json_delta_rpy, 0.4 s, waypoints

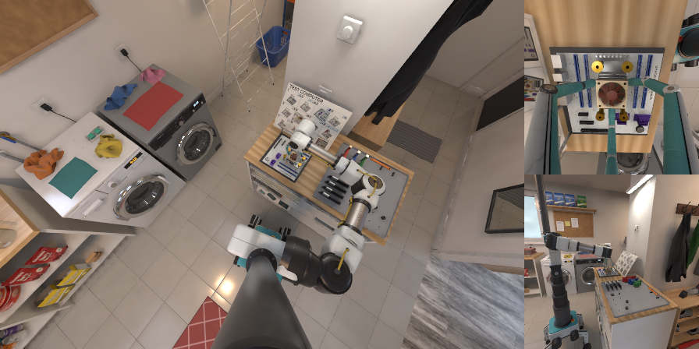R 575 9 79, 2 -1 -100, -73 68 -2, 66, tips 0 -39 199, 35 20 199, -33 20 200. Base. Camera 37 15 1065, 33 14 -93, 37 -93 0

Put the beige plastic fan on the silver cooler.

{"arm": {"position": {"x": -0.3, "y": -0.4, "z": -1.5}, "grip": 0.40, "thumb": {"thumb_x": 0.0, "thumb_y": -1.4, "thumb_z": 0.1}, "index": {"index_x": 2.2, "index_y": 0.7, "index_z": 0.3}, "middle": {"middle_x": -1.3, "middle_y": 0.9, "middle_z": -0.5}}, "base": {"forward": -0.1, "left": 0.0, "turn_left": 0.0}}
